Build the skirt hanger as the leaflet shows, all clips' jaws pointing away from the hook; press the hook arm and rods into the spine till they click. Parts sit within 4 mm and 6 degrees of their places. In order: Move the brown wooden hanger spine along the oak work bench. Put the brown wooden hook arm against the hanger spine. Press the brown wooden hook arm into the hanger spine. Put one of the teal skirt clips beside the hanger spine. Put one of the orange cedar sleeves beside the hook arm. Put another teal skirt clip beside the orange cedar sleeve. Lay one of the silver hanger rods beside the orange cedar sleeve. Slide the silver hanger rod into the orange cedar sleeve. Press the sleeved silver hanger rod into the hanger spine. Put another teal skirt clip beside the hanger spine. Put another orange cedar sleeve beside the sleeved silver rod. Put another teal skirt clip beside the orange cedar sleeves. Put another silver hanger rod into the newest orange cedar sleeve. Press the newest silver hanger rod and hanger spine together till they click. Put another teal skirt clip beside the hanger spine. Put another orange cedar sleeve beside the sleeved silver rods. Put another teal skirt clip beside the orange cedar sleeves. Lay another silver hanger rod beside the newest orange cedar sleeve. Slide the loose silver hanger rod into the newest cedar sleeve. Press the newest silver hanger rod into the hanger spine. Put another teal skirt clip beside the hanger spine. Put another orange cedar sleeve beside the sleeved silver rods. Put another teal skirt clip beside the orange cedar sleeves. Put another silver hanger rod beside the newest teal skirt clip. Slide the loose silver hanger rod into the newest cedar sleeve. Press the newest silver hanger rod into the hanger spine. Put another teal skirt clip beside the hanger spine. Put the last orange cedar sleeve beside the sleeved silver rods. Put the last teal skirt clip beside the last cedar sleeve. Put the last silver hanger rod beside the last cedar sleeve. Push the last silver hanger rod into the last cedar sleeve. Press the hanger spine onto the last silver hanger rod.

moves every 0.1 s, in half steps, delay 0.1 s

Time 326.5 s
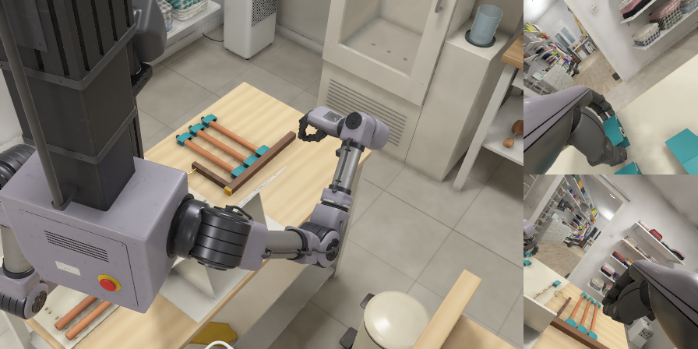C547 R542772545461587532433450555000t514540624i521550625m505550624r488541560l473539555e545773452 L368851527496600503578505438052t515487625i523421625m505420625r489460566l473462559e374802430

Lt500496500i500505500m500505500
Lt500496500m500505500
Lt500500499i500499500m500501500
Lt500495499i500501500m500501499r500500499l500500499
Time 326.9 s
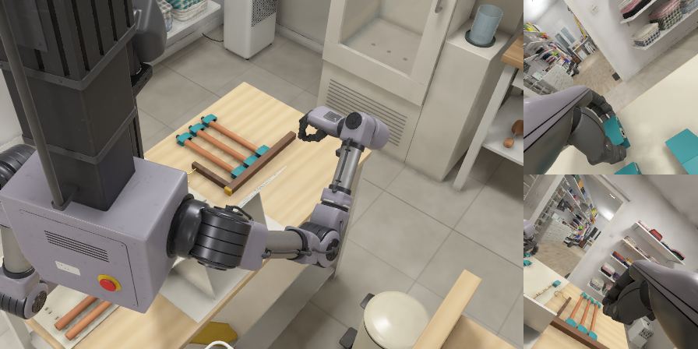C547 R542772545461587532433450555000t514540624i521550625m505550624r488541560l473539555e545773452 L368851528496600503578505438048t515487625i523423625m505423626r489460566l473462559e374802430

L500494500t500492499i500502500m500502499r500500497l500500497
L502466498t500493500i500503500m500503499
L504440504500502500500t500493499i500505499m500505499r500500497
L512438529500512500500r500500497l500500498
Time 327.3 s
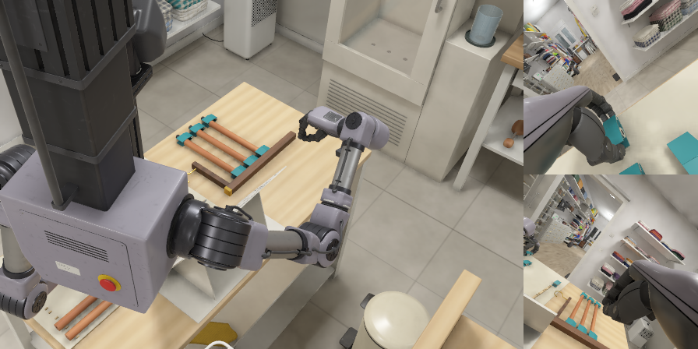C547 R542772545461587532433450555000t514540624i521550625m505550624r488541560l473539555e545773452 L368846527496600503578505438047t515484624i523423625m505423625r489460563l473462557e374802430

L519450561500522500500l500500498
L524472582500530500500t501493500i500504500r500500497l500500498
L529490592500534500500r500500497l500499498
L529498594500536500500
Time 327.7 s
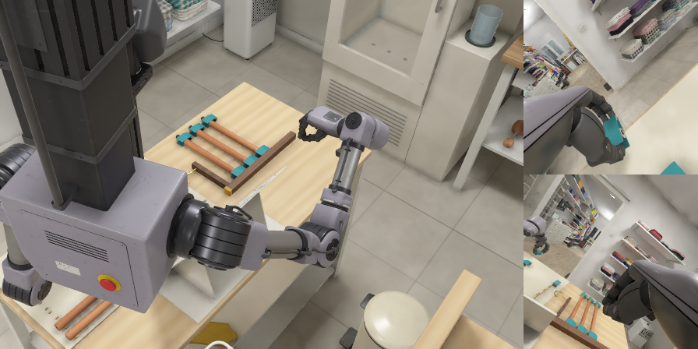C547 R542772545461587532433450555000t514540624i521550625m505550624r488541560l473539555e545773452 L373838542497600504565505425046t515485624i523424625m505423625r489460560l473462555e374804440

L529500594500536500500
L529500596500538500500r500499499l500499499
L527500588502534498500
L516500553502520498500
